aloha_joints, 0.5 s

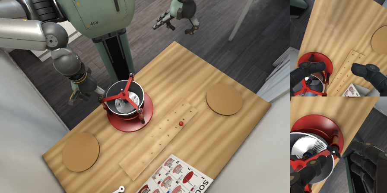R joints 132 38 -117 127 -71 26 -59, 419 -167 245, -1 0 -100, -56 -83 0, 41, tips 0 -30 145, 23 29 147, 0 29 147, -23 29 147. L joints 159 54 -121 136 -84 46 29, 344 260 353, 0 0 -100, 71 70 0, 40, tips 0 29 129, 23 -102 129, 0 -28 130, -23 -102 129. Torso joints 779. Base. Camera 806 -38 873, -42 10 -90, 37 93 -7
[2.775, 0.938, -2.106, 2.375, -1.460, 0.796, 0.500, 0.32, 0.000, 0.029, 0.129, 0.023, -0.102, 0.129, 0.000, -0.028, 0.130, -0.023, -0.102, 0.129, 2.300, 0.657, -2.036, 2.220, -1.233, 0.459, -1.037, 0.33, 0.000, -0.030, 0.145, 0.023, 0.029, 0.147, 0.000, 0.029, 0.147, -0.023, 0.029, 0.147, 0.779, 0.000, 0.000, 0.000]

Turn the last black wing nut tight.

[2.775, 0.938, -2.107, 2.375, -1.460, 0.796, 0.500, 0.32, 0.000, 0.029, 0.128, 0.023, -0.102, 0.130, 0.000, -0.029, 0.131, -0.023, -0.103, 0.130, 2.265, 0.662, -2.032, 2.287, -1.211, 0.397, -0.973, 0.33, 0.000, -0.030, 0.145, 0.023, 0.029, 0.147, 0.000, 0.029, 0.147, -0.023, 0.029, 0.147, 0.779, 0.000, 0.000, 0.000]
